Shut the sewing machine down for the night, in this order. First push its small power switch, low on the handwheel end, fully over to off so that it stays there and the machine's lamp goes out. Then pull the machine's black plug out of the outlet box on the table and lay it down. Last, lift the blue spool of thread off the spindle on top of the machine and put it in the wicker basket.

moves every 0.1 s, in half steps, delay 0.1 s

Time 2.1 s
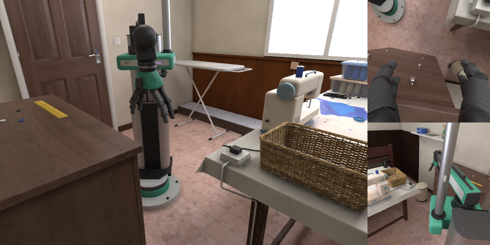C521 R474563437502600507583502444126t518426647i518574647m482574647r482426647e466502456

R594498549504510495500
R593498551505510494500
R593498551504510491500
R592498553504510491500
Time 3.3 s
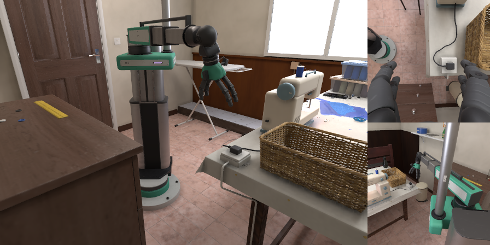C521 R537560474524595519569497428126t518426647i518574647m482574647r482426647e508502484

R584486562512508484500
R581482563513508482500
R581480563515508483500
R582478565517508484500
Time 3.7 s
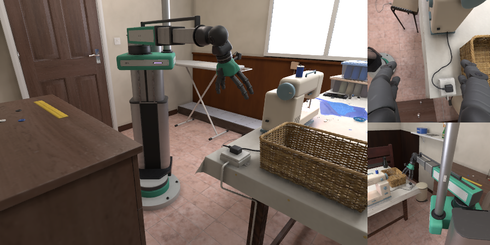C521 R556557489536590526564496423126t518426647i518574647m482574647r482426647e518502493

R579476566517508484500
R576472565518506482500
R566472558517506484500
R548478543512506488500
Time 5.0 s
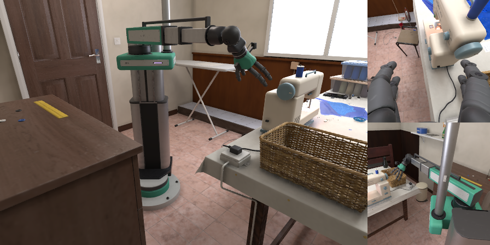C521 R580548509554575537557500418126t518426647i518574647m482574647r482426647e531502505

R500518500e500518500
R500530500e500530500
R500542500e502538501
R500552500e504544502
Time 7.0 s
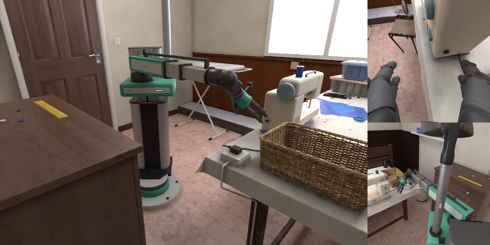C521 R580591509554575537557500418126t518426647i518574647m482574647r482426647e531545506

hold
hold
R509508513497502505500
R519514529496504509500
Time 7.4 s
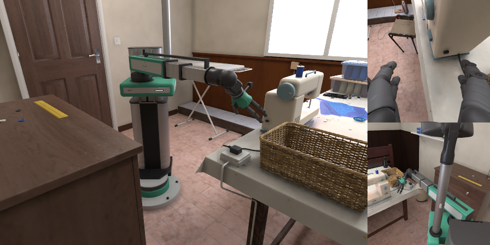C521 R580591509554576537557500418126t518426647i518574647m482574647r482426647e531544505

R528518540492504512500
R527522542491504514500
R522520537491504514500
R517516526492502512500
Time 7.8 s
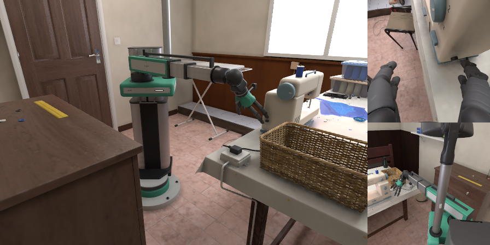C521 R585595518547582531554501416126t518426647i518574647m482574647r482426647e538545515

R509516513490500513500
R505516504489500515500
R500516500490500515500
R500514500491500514500
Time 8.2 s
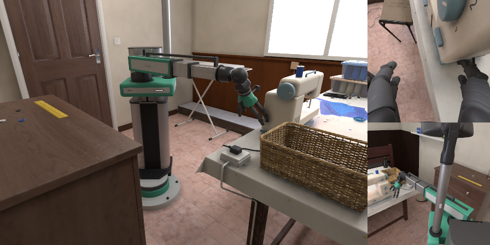C521 R587599520539589524554500416126t518426647i518574647m482574647r482426647e544544522

R500510500496500509500
hold
R493498488503504499500
R483494476507508494500
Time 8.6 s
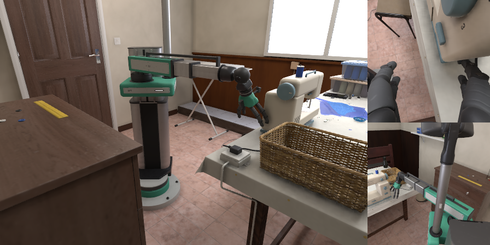C521 R587600520535591521554499416126t518426647i518575646m482574647r482426647e547544524

R473492463508516493500
R469494454503526495500t500504500i500495500m500496500r500504500
R467496449499532497500t500512500i500488500m500488500r500512500
R465500448498536499500i500488500
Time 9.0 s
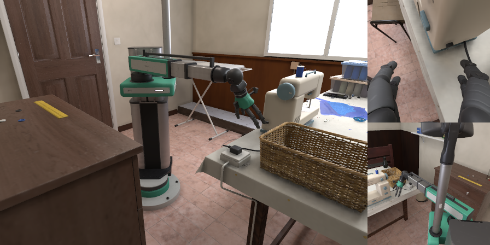C521 R581599511542589518540500408126t518429647i518571647m482571647r482429647e539545518

R465502448498538499500t500510500i500489500m500489500r500511500
R467500449496538500500t500506500i500489500m500489500r500511500
R467500449496536500500t500505500i500489500m500489500r500511500
R465500448496536500500t500505500i500489500m500489500r500511500
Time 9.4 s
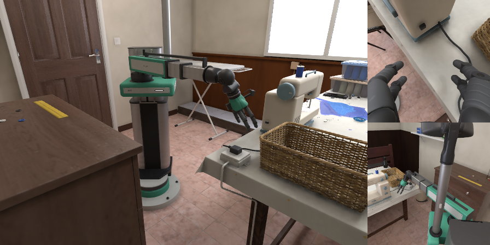C521 R573599499546589504513498401098t518442647i518556647m482556647r482444647e530544516

R463500447496538498500t500507500i500489500m500489500r500511500
R463498447497538496500t500508500i500489500m500489500r500511500
R463498447497538496500t500508500i500488500m500489500r500511500
R462496444497538496500t500508500i500495500m500495500r500505500
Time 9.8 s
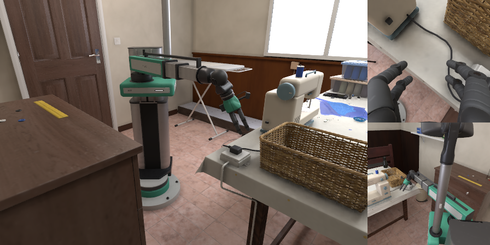C521 R565599487546588489484496401077t518450647i518543647m482543647r482457647e522544514

R460494444497536496500t500509500i500495500m500495500r500505500
R457494442497536496500t500509500i500496500m500496500r500504500
R458494440500538496500t500501500i500498500m500498500r500502500
R460494439501538494500t500509498i500482496m500481496r500519496
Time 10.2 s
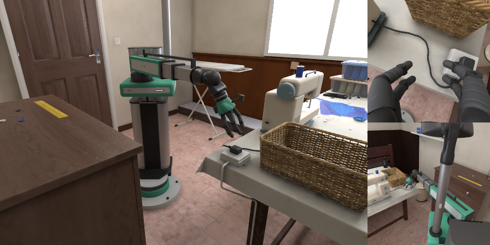C521 R556598474544586475456496410060t518461647i518536647m482537647r482463647e515545510

R459496436500536496500t500504500i500499500m500499500r500501500
R461498437500536496500t500513498i500485497m500484497r500516497
R469500448502530496500t500500501i500508501m500508501r500492501
R478500463501522498500
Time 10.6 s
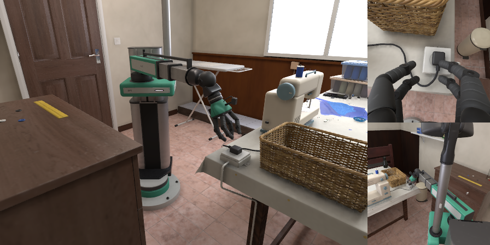C521 R547597459538585464433499426041t518469646i518526645m482526645r482474645e510544503

R486500478499512497500
R494500488498506499500t500498500
hold
R500500500
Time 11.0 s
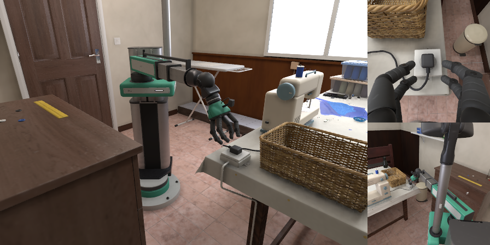C521 R545597455536585461427500432054t518465647i518535646m482535646r482465646e509545500

hold
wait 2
R507510494508500506500
R512520488516498512500
R517524484520498518500
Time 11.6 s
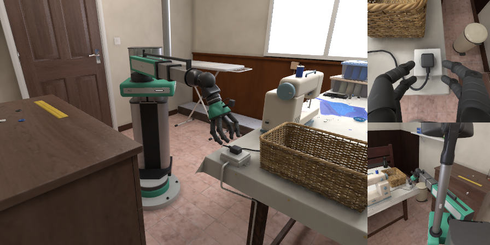C521 R545598455534586463427500432054t518465647i518535646m482535646r482465646e511545499

R516524485523498522500
R516524485525498523500
R516520485525498523500t500504500i500496500m500497500r500503500
R515516487523500522500t500510498i500486498m500486498r500514498
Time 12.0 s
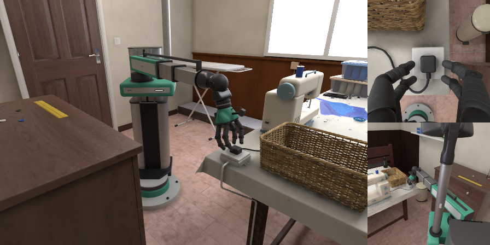C521 R548603452521595479428500430054t518465647i518535646m482535646r482465646e522544486

R513512486523500522500t500503500i500497500m500497500r500503500
R510506489520500518500t500512497i500484496m500483496r500517496
R509502491515500514500t500497501i500505501m500504501r500496501
R504500495508500511500m500505501r500495501
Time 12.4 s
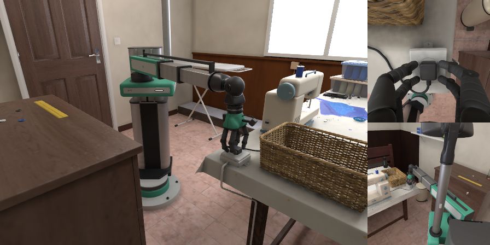C521 R550606449505600495428501430038t518472646i518526645m482526645r482474645e533544473

R504500497506500507500t500493501i500508502m500508501r500492501
Ri500504501m500504501r500496501
R501500498t500499500i500501500
Rt500504500i500496500m500496500r500504500
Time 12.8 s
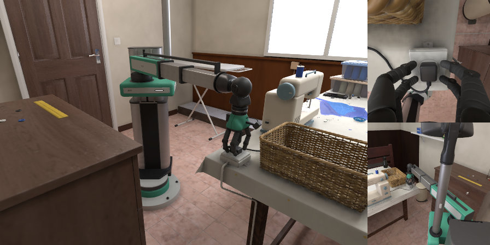C521 R551606449500600500428500430047t518468646i518532647m482531646r482468646e537544469

Ri500495500m500495500r500505500
Rt500505500i500495500m500495500r500505500
Rt500505500i500495500m500495500r500505500
Rt500505500i500495500m500495500r500505500
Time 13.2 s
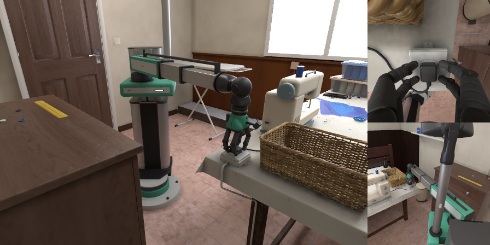C521 R551606449500600500428500430039t518472646i518528647m482528647r482472647e537544469

Rt500505500i500495500m500495500r500505500
Rt500499500i500499500m500498500r500501500
Rt500515495i500479492m500478492r500522492
Rt500530486i500459478m500459478r500541478
Rt500540477i500448464m500448463r500553463
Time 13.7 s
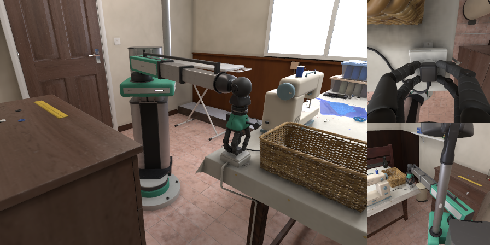C521 R551606449500600500428500430031t518476646i518523646m482523646r482476647e537544469

Ri500449465m500449464r500552464
Rm500449465r500551465
Rt500537479
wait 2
R500494500
R500482500e500484500
R500468500e500470500
